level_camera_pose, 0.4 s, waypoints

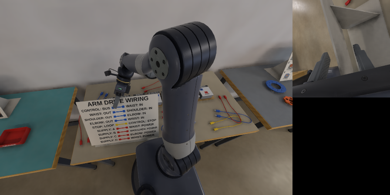R -160 484 312, -36 78 -51, -11 51 86, 50. Base. Head -10 54. Camera 770, 0 81 59, 100 0 0
R460621328464578449489551586050 B500500500 E500500

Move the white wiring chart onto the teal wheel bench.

R460621328464578449489550586010 B500500501 E501500
